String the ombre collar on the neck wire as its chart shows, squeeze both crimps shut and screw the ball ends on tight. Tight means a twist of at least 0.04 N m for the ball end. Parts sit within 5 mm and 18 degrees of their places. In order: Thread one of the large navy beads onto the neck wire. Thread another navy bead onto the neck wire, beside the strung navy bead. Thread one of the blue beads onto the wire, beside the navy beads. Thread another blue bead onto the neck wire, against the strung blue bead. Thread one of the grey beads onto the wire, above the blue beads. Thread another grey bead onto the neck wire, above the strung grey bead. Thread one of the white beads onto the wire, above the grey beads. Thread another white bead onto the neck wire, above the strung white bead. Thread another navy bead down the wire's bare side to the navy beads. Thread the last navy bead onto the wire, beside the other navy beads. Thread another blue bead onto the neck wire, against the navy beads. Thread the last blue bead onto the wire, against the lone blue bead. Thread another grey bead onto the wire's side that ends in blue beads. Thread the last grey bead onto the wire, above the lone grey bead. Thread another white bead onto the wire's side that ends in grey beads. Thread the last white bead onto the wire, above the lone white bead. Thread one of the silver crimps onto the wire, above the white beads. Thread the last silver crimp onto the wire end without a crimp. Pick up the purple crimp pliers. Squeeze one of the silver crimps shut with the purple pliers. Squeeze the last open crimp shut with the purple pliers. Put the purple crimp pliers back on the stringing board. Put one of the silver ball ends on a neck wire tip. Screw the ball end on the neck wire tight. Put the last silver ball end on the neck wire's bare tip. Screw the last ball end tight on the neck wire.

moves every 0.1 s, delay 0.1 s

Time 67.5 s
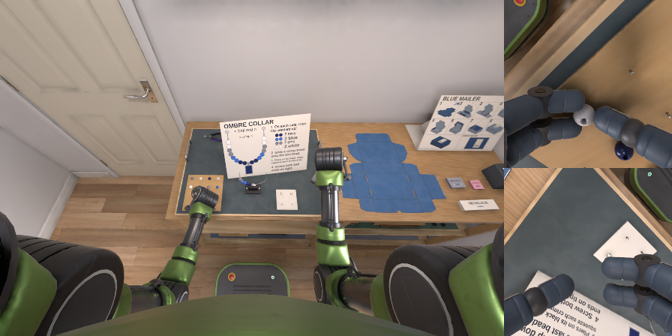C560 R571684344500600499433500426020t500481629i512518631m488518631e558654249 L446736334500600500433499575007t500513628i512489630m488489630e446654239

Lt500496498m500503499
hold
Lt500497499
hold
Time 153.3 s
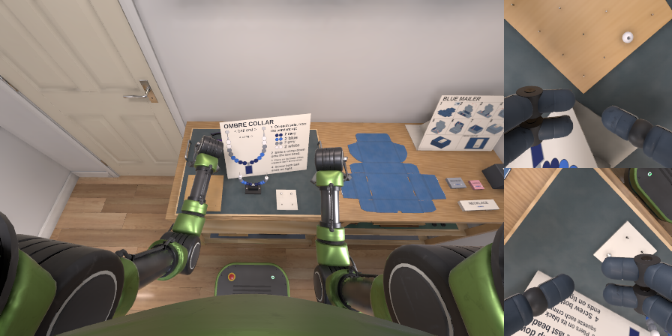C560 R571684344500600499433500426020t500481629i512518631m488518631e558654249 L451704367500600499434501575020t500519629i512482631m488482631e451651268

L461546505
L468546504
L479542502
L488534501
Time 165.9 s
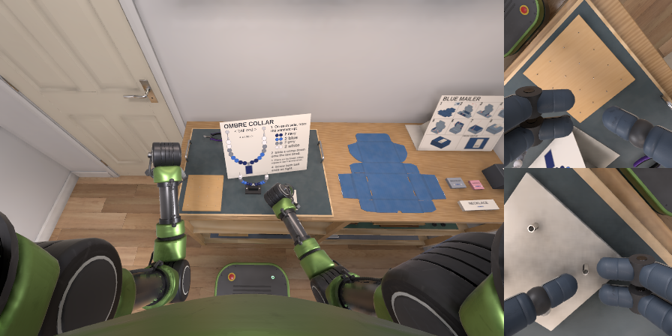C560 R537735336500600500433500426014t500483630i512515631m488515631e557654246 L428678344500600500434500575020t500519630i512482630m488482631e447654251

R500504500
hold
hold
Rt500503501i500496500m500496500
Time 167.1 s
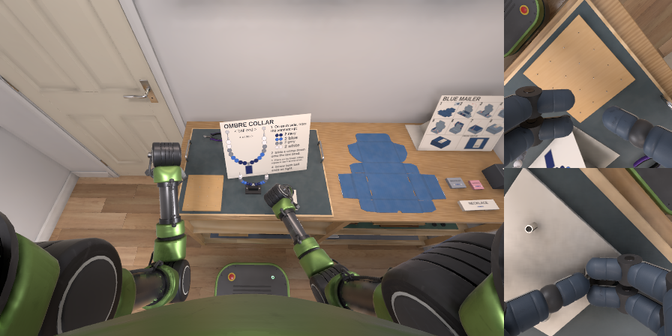C560 R537736337500600500433500426000t500492630i512508632m488506631e557654247 L428678344500600500434500575020t500519630i512482630m488482631e447654251

Rt500502499i500496498m500498499
Rt500502500i500497499
hold
hold
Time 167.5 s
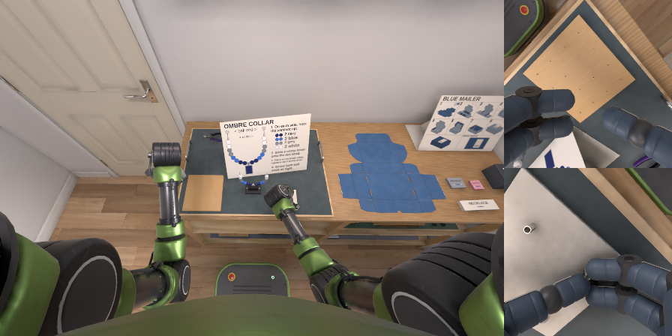C560 R537736336500600500433500426000t500493628i512507631m488505630e557654247 L428678344500600500434500575020t500519630i512482630m488482631e447654251

R500497498
R500493498
R500487499
R500481500
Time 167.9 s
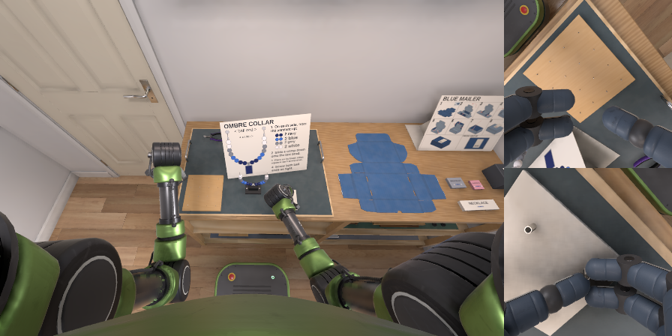C560 R537735336500600500433500426000t500493629i512507631m488504630e557654247 L428678344500600500434500575020t500519630i512482630m488482631e447654251

R499471500
R496462501
R489453504500501500500
R483448507
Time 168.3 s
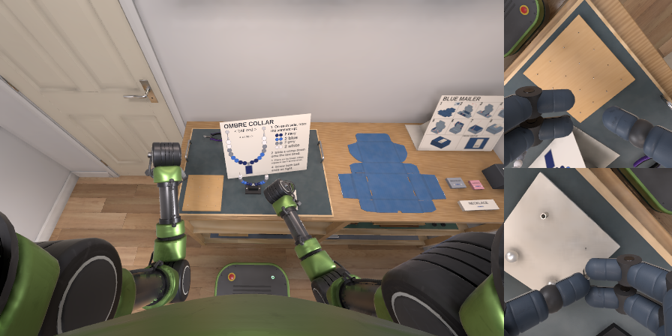C560 R536724337500600500433500426000t500493629i512507631m488504630e557654245 L428678344500600500434500575020t500519630i512482630m488482631e447654251

R476446510500501500500
R470448512500501500500
R464453514
R460457516499501500500
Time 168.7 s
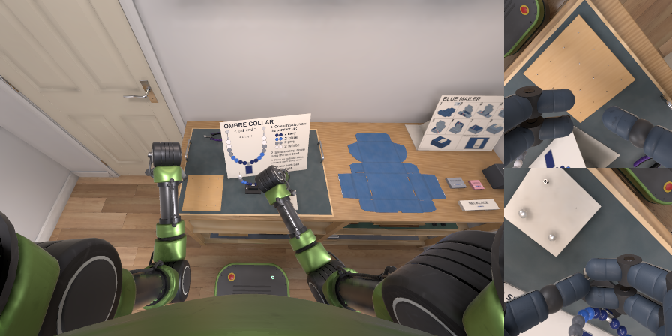C560 R526705341500600501432500427000t500493629i512507631m488504630e555654249 L428678344500600500434500575020t500519630i512482630m488482631e447654251

R456462517499501500500
R453467519500501500500
R450474520500501500500
R448480521500501500500
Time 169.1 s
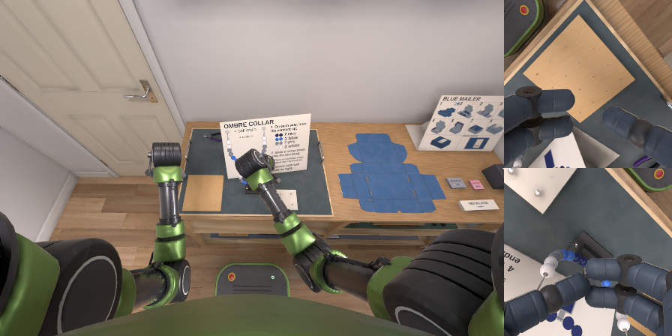C560 R510692347500600500431500428000t500493629i512507631m488504630e547652261 L428678344500600500434500575020t500519630i512482630m488482631e447654251

R449488520
R453494519500501500500
R461499516
R471501512500501501500
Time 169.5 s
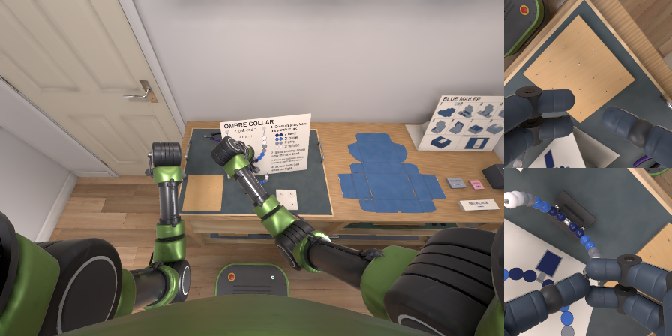C560 R492688354501600500430501428000t500493629i512507631m488504630e534646274 L428678344500600500434500575020t500519630i512482630m488482631e447654251

R483504506
R494506502
hold
hold
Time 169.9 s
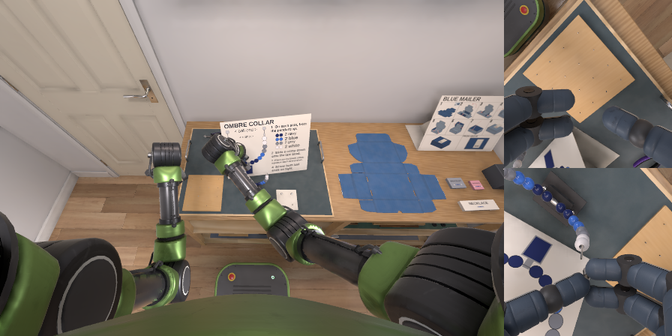C560 R486690357500600500430500429000t500493629i512507631m488504630e529643278 L428678344500600500434500575020t500519630i512482630m488482631e447654251

R501500499
hold
hold
R502504500
R504508500
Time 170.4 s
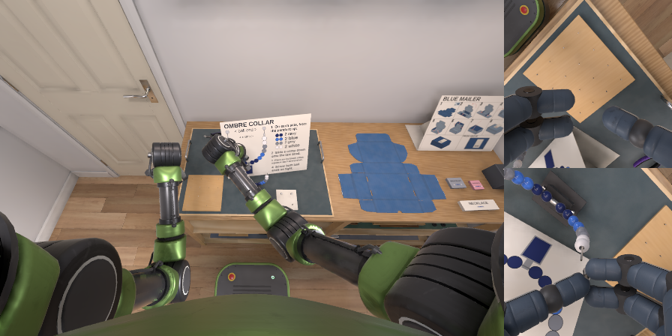C560 R486690357500600500430500429000t500493629i512507631m488504630e529643278 L428678344500600500434500575020t500519630i512482630m488482631e447654251

R504509500
R503507500
R501506499
R501505499
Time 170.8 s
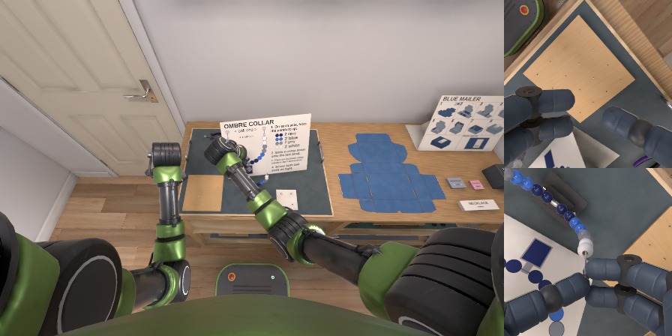C560 R487693357500600500430500429000t500493629i512507631m488504630e529643278 L428678344500600500434500575020t500519630i512482630m488482631e447654251

R501507499
R501510499
R501513499
R501514498
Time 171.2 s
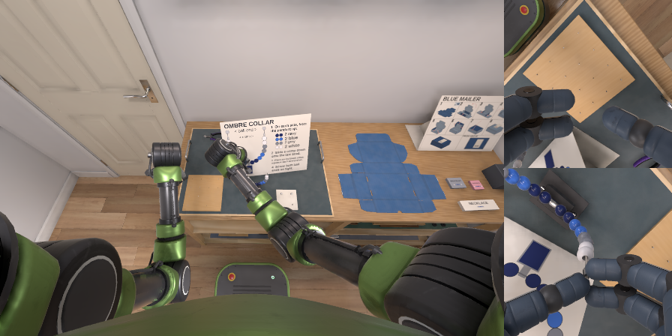C560 R487697357500600500430500429000t500493629i512507631m488504630e530643278 L428678344500600500434500575020t500519630i512482630m488482631e447654251

R501513499
R501510499
R500506499
hold
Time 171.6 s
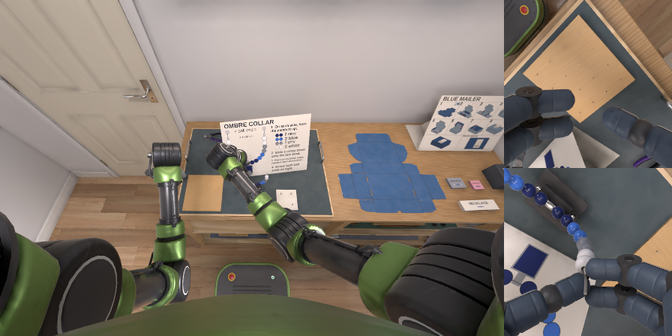C560 R487701357500600500430500429000t500493629i512507631m488504630e530643278 L428678344500600500434500575020t500519630i512482630m488482631e447654251

hold
hold
hold
Rt500501500i500499500
Rt500499500i500501500m500501500
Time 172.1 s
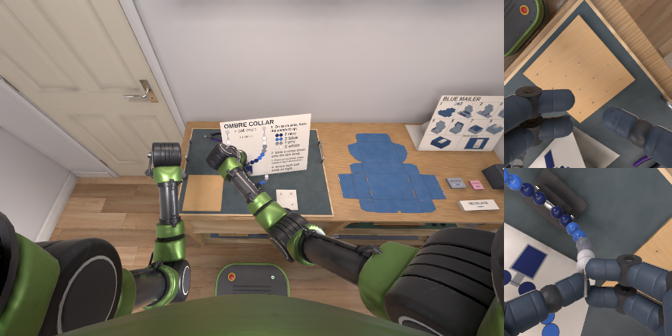C560 R486702357500600500430500429000t500493629i512507631m488504630e529643278 L428678344500600500434500575020t500519630i512482630m488482631e447654251

Rt500498500i500502500m500502500
Rt500496500i500504500m500504500
Rt500495500i500505500m500505500
R501499499t500493500i500507500m500509500
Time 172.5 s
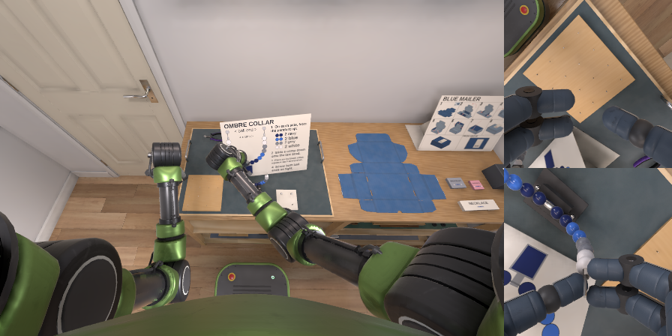C560 R486702357500600500430500429000t500490629i512509631m488506630e529643278 L428678344500600500434500575020t500519630i512482630m488482631e447654251

Rm500508501
hold
hold
Rt500499500
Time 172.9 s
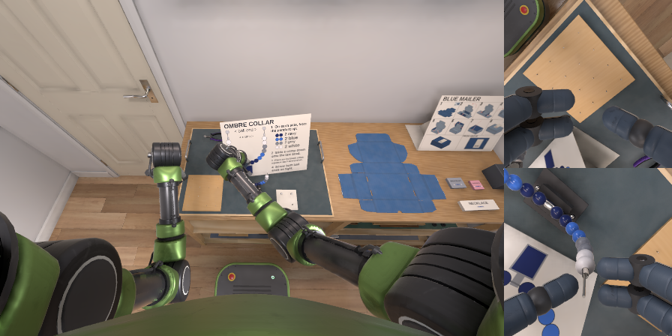C560 R487702357500600500430500429014t500484629i512516631m488515631e530643278 L428678344500600500434500575020t500519630i512482630m488482631e447654251

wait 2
R501491499
R501483499
R501473499
R504470498i500499500m500499500
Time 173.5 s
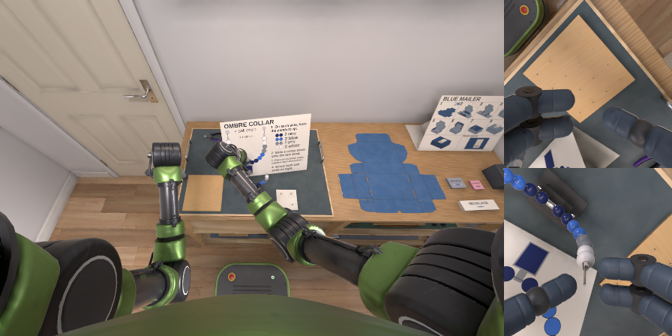C560 R487698357500600500430500429015t500483629i512516631m488515631e530643278 L428678344500600500434500575020t500519630i512482630m488482631e447654251

R517477493t500501500m500499500
R534489487m500499500
R549499482500499500500m500501500
R557504479m500501500
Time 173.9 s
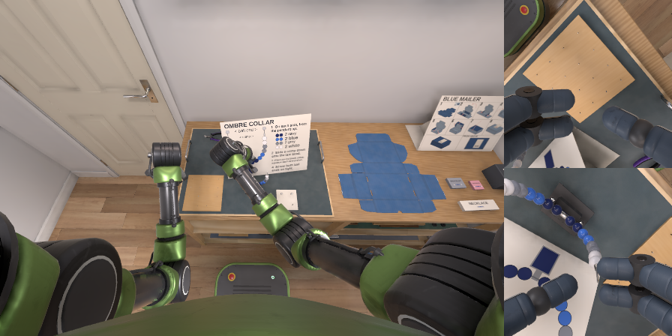C560 R494691355500600500430500429014t500484629i512515631m488515631e533645275 L428678344500600500434500575020t500519630i512482630m488482631e447654251

R560509478
R560513477500499499500
R559517478
R557522479500499499500
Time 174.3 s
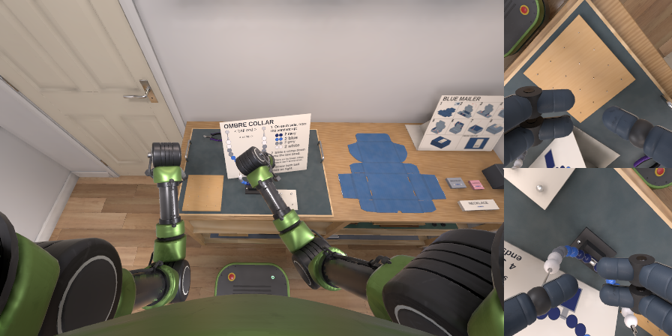C560 R515695348500600500431500428014t500484629i512515631m488516631e546652263 L428678344500600500434500575020t500519630i512482630m488482631e447654251

R554527480
R552532480500499500500
R549537481
R544541483501499500500
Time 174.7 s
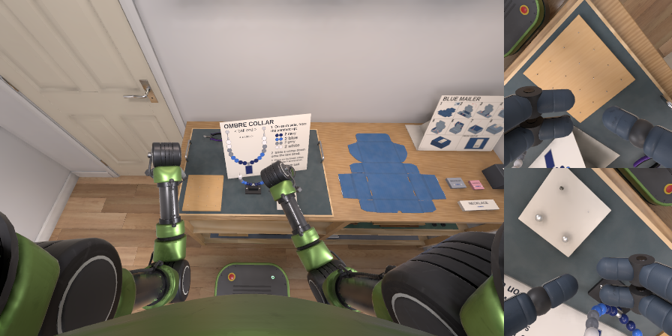C560 R535705341500600500432500427014t500484629i512515631m488516631e555654250 L428678344500600500434500575020t500519630i512482630m488482631e447654251

R536545486
R528545489501499499500
R518540493
R510532495 L500500499
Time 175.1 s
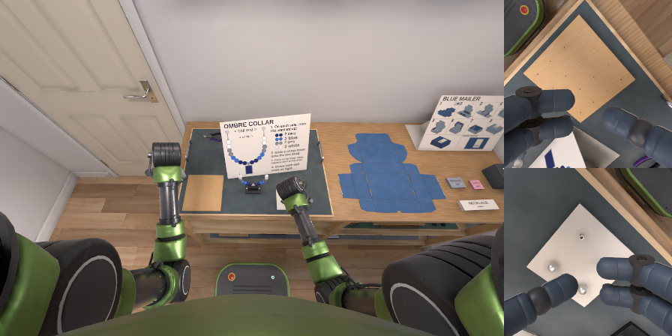C560 R547721337500600500432500426014t500484629i512515631m488516631e559654241 L428678344500600500434500575020t500519630i512482630m488482631e447654251

R504519498
R501508499500500500500
R500501499
hold
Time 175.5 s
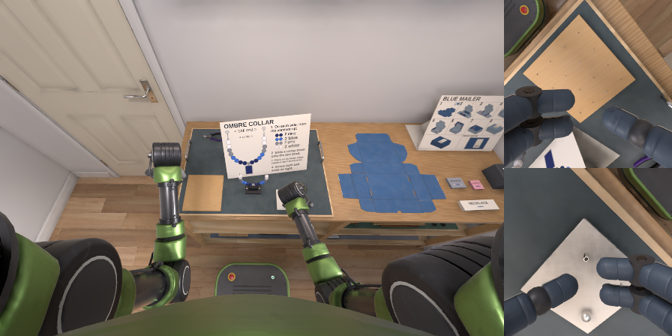C560 R549728336500600500433500426014t500484629i512515631m488516631e559654241 L428678344500600500434500575020t500519630i512482630m488482631e447654251

hold
R500506500
R500513500
R500519500
R500520499
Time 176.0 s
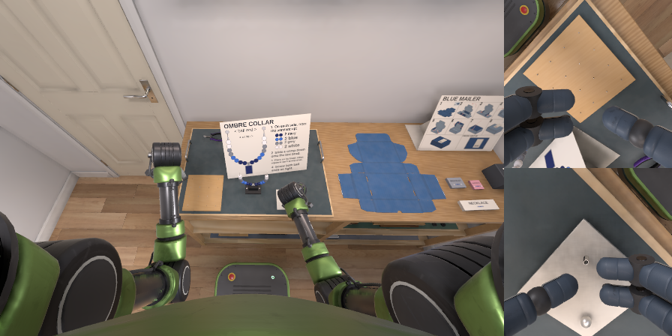C560 R549731336500600500433500426014t500484629i512515631m488516631e558654242 L428678344500600500434500575020t500519630i512482630m488482631e447654251

R500516499
R500509499
R500504500
hold
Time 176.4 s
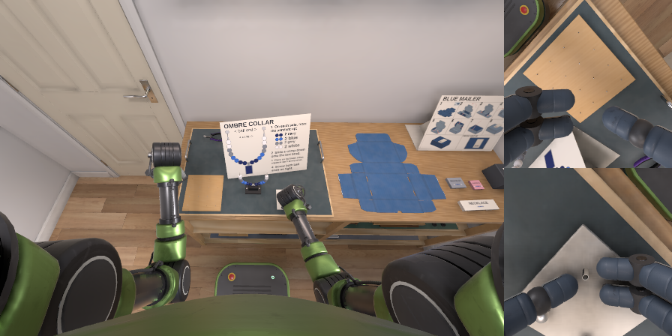C560 R549736336500600500433500426014t500484629i512515631m488516631e558654243 L428678344500600500434500575020t500519630i512482630m488482631e447654251

hold
Rt500503501i500496500m500496500
Rt500504501i500495500m500495500
Rt500504501i500495500m500495500
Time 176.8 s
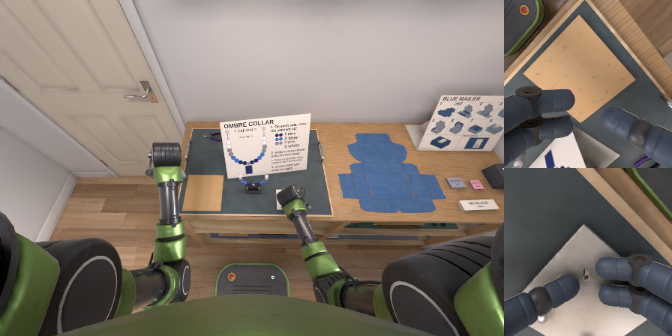C560 R549736336500600500433500426011t500486629i512513631m488514631e558654244 L428678344500600500434500575020t500519630i512482630m488482631e447654251

Rt500504501i500495500m500495500
Rt500504501i500495500m500495500
Rt500505501i500495500m500495500
Rt500503500i500499500m500498500
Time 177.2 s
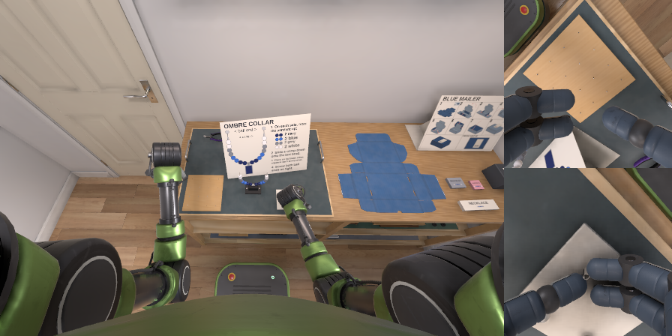C560 R549736337500600500433500426000t500491629i512507631m488508631e558654243 L428678344500600500434500575020t500519630i512482630m488482631e447654251

Rt500500499i500499498m500500499
hold
Rt500501499i500496498m500498499
Rt500502500m500498500
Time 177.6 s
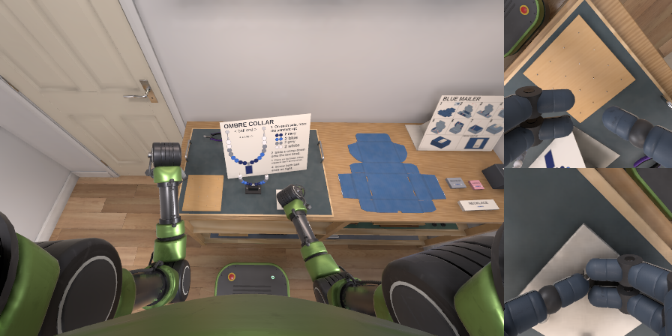C560 R549736336500600500433500426000t500492628i512507630m488507630e558654243 L428678344500600500434500575020t500519630i512482630m488482631e447654251

hold
hold
R501498499
R501495499
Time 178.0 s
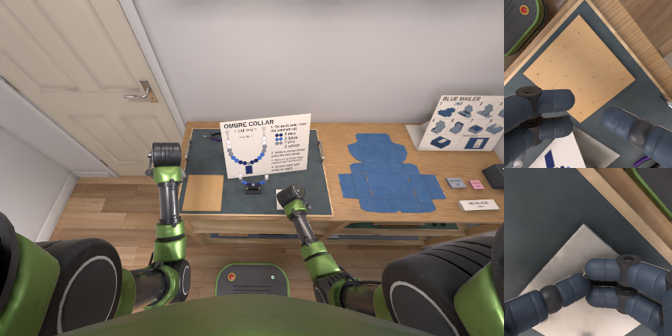C560 R549736336500600500433500426000t500493629i512507631m488505630e558654243 L428678344500600500434500575020t500519630i512482630m488482631e447654251

R500489499
R500483499
R499475500
R497467501
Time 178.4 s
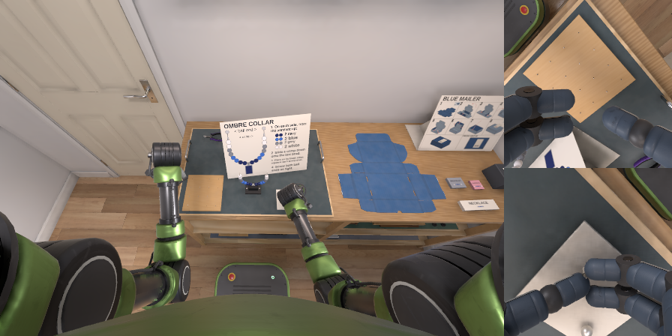C560 R549732336500600500433500426000t500493629i512506631m488505630e558654242 L428678344500600500434500575020t500519630i512482630m488482631e447654251

R492458504
R486452508500501500500
R480450512
R476451514500501500500
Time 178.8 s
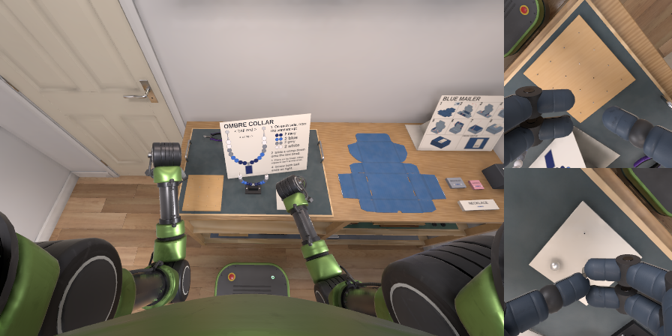C560 R546717338500600501432501427000t500493629i512506631m488505630e558654242 L428678344500600500434500575020t500519630i512482630m488482631e447654251

R473454517500501500500
R470456519
R466459521499501500500
R464463522499502500500
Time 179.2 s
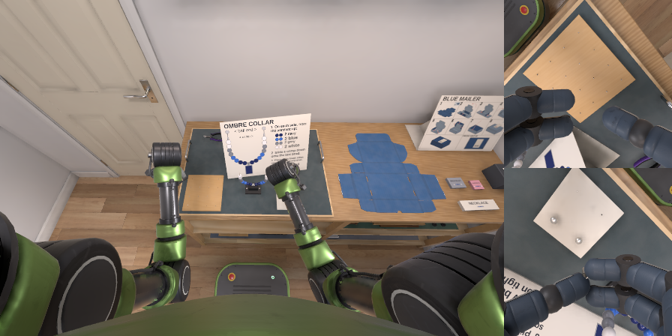C560 R535700345500600501431501427000t500493629i512506631m488505630e556654250 L428678344500600500434500575020t500519630i512482630m488482631e447654251

R463469523
R463476523
R467484521500501501500
R473492517
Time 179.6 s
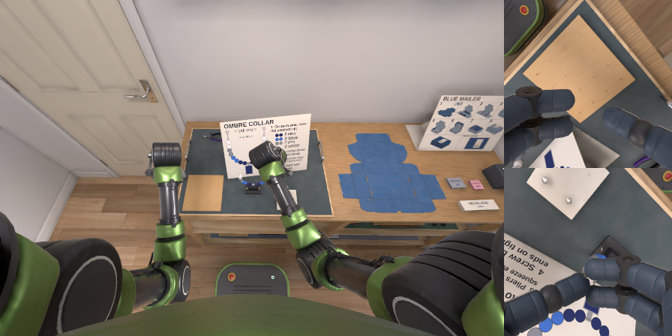C560 R522690353501600500430501428000t500493629i512506631m488505630e548652263 L428678344500600500434500575020t500519630i512482630m488482631e447654251

R483499510
R492503504
R498504500
hold
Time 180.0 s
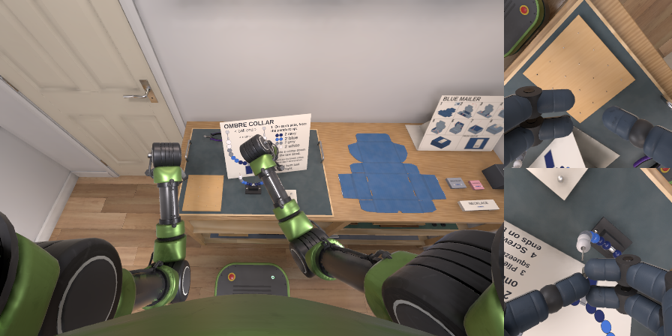C560 R516689357500600500430500429000t500493629i512506631m488505630e544650269 L428678344500600500434500575020t500519630i512482630m488482631e447654250

R501501499
hold
hold
R501504500
R502508501
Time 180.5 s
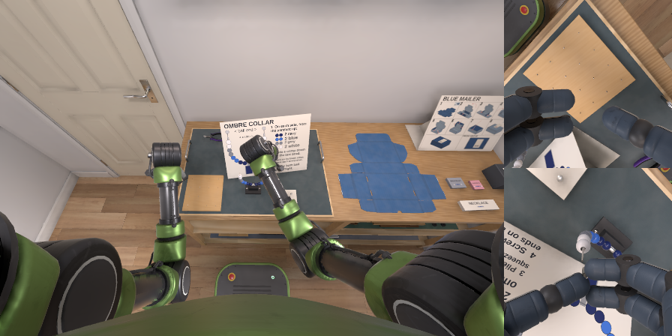C560 R516690357500600500430500429000t500493629i512506631m488505630e544650269 L428678344500600500434500575020t500519630i512482630m488482631e447654251

R502510501
R501508500
R501506499
R501505499
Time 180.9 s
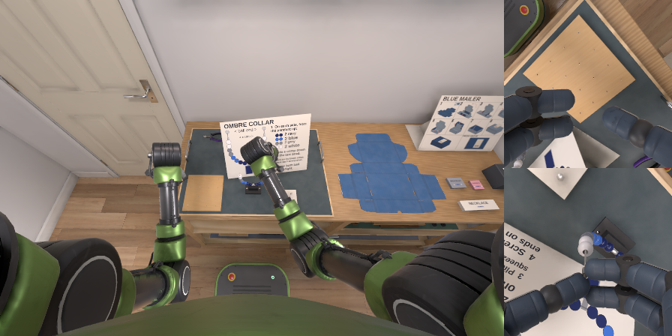C560 R516693358500600500430500429000t500493629i512506631m488505630e544650269 L428678344500600500434500575020t500519630i512482630m488482631e447654251

R501507499
R500510499
R500513499
R500514499
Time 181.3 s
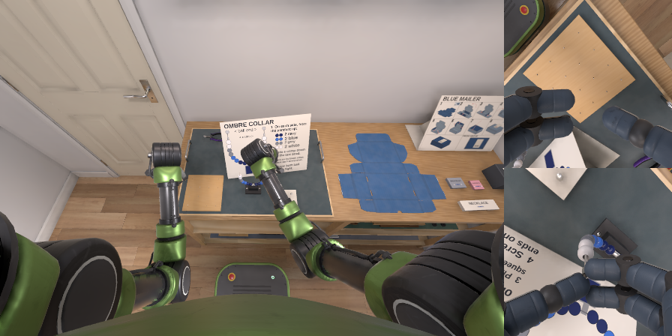C560 R516696358500600500430500429000t500493629i512506631m488505630e545650269 L428678344500600500434500575020t500519630i512482630m488482631e447654251

R501513499
R501510499
R501506499
hold
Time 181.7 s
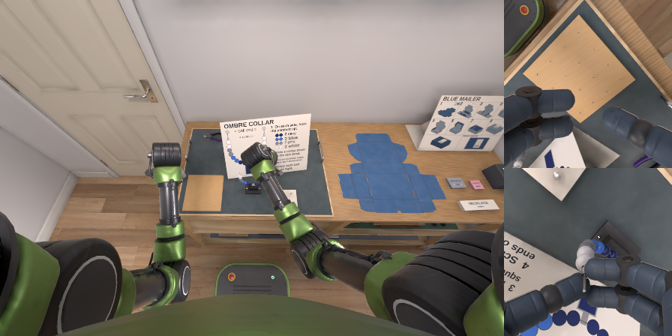C560 R516701358500600500430500429000t500493629i512506631m488505630e545650269 L428678344500600500434500575020t500519630i512482630m488482631e447654251

hold
hold
Rt500501500i500499500
Rt500501500i500499500
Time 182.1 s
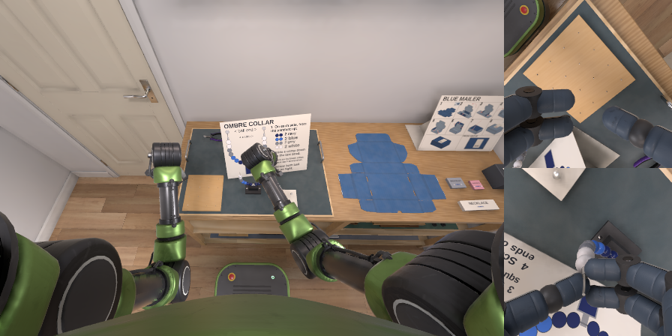C560 R516702358500600500430500429000t500493629i512506631m488505630e545650269 L428678344500600500434500575020t500519630i512482630m488482631e447654251

Rt500498500i500502500m500502500
Rt500497500i500503500m500503500
Rt500495500i500504500m500505500
Rt500492500i500508500m500509500
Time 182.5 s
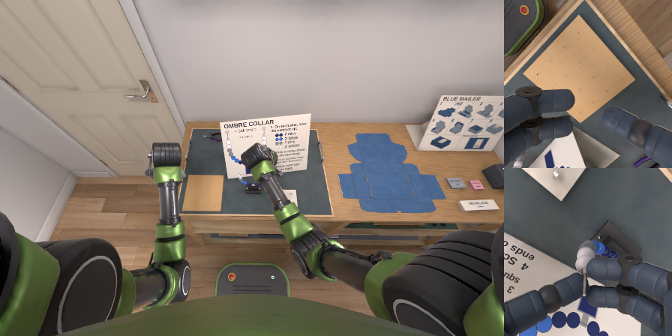C560 R516702358500600500430500429000t500491629i512508631m488506630e545650269 L428678344500600500434500575020t500519630i512482630m488482631e447654251

hold
hold
hold
hold
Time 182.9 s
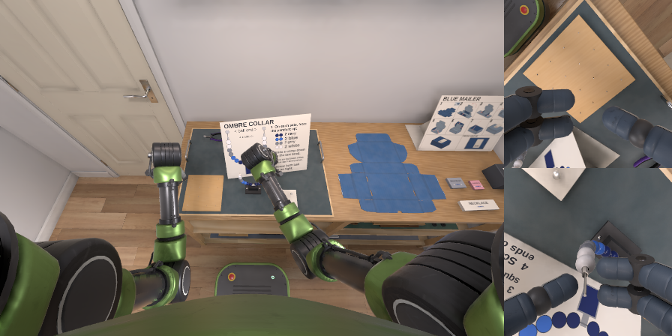C560 R516702358500600500430500429015t500483629i512516631m488515630e545650269 L428678344500600500434500575020t500519630i512482630m488482631e447654251

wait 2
R500491499 L510498505504495495500t500508500i500492500m500491500
R500483499 L520496511507489489500t500517504i500483504m500483504
R500473499 L530493519510483482500t500523515i500476516m500476515
R503469499t500498500i500502499m500503500 L536490524512479477500t500516514i500482515m500483514
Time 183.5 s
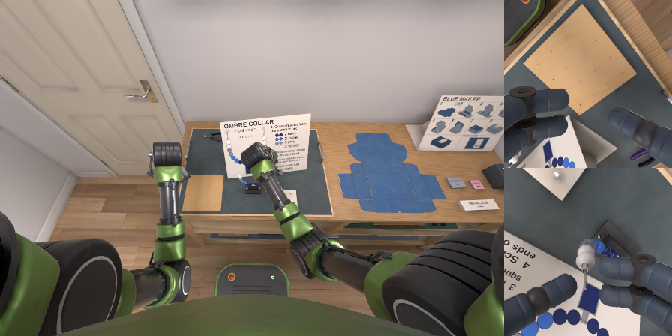C560 R516699358500600500430500429015t500483629i512516631m488515630e545650269 L431678346506600504429501571035t500527631i512475631m488474632e447654251

R512471501500501500500 L541485529513475473500
R524476503499502500500 L543481532513472470500t500503503i500498502m500498502
R538477505498503501500 L542477533512470468500m500499501
R549474506498504502500 L539474533511469467500
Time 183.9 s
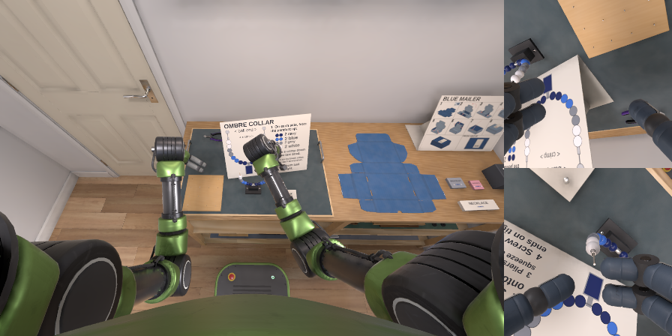C560 R520689358500600500429500430019t500481629i512518630m488518630e545650270 L446673357532591525414517548070t500544645i512456646m488457646e447654255

R559472506498505502500 L535471533510469467500
R565471506499505501500 L531470532508469467500
R569472506499504501500 L526469530506468467500
R570474505500504500500 L522469529504468467500
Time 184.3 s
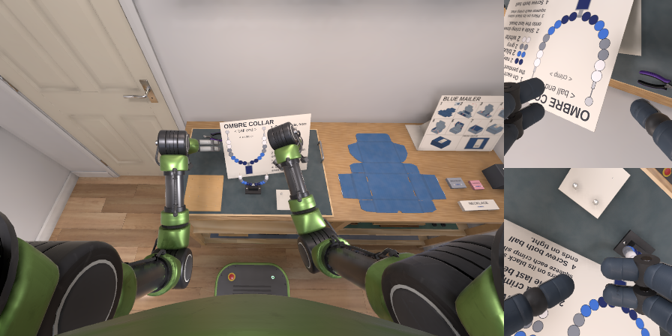C560 R539680361497600498425496434020t500481629i512518630m488518630e550650271 L459663370550569552414549518071t500545645i512456646m488456646e447653259

R571477504500504500500 L518470526502468467500
R572480503500504499500 L514471525501468467500
R573483502500504499500 L510474522498467467500
R574485502500504499500 L507476520497467467500
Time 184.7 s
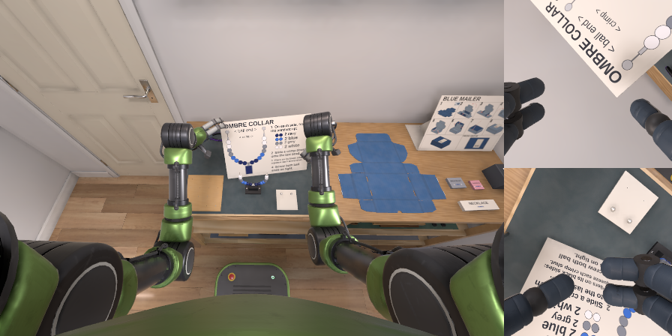C560 R565671363496600498422495438020t500481629i512518630m488518630e557649274 L466652381548546575440579490071t500545645i512456646m488456646e448652264

R574488501501504498500 L505479517495467468500
R574490501501504498500 L503483513493468469500
R574492499501504498500 L502487510491468469500
R573494498501504498500 L501491506489468469500
